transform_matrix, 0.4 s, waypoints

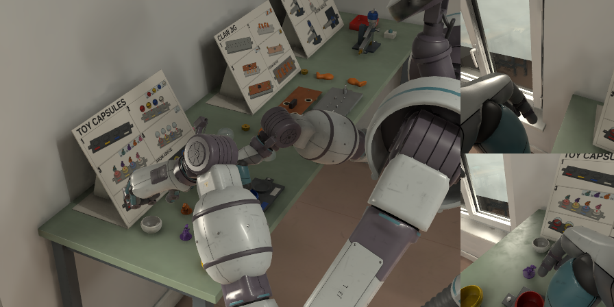R 563 22 88, -7 49 -87, 99 14 0, 43, tips 21 14 153, 21 101 155, 8 54 93. L 637 240 227, 30 -40 -87, -79 -61 0, 40, tips 22 -17 153, 22 -99 155, 8 -54 92. Camera -48 1286 1113, 36 -77 -53, -91 -42 -1
right matrix: -0.127 0.990 -0.066 0.563 0.862 0.143 0.487 0.022 0.491 0.005 -0.871 0.088; gripper: 0.043; thumb: 0.021 0.014 0.153; index: 0.021 0.101 0.155; middle: 0.008 0.054 0.093
left matrix: 0.530 -0.793 0.300 0.637 -0.687 -0.609 -0.397 0.240 0.497 0.005 -0.868 0.227; gripper: 0.040; thumb: 0.022 -0.017 0.153; index: 0.022 -0.099 0.155; middle: 0.008 -0.054 0.092

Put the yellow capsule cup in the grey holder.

right matrix: 0.294 0.943 0.157 0.524 0.828 -0.333 0.451 0.078 0.478 -0.003 -0.878 0.099; gripper: 0.044; thumb: 0.022 0.014 0.153; index: 0.021 0.102 0.155
left matrix: 0.537 -0.788 0.302 0.636 -0.683 -0.616 -0.393 0.240 0.496 0.005 -0.868 0.228; middle: 0.009 -0.055 0.092
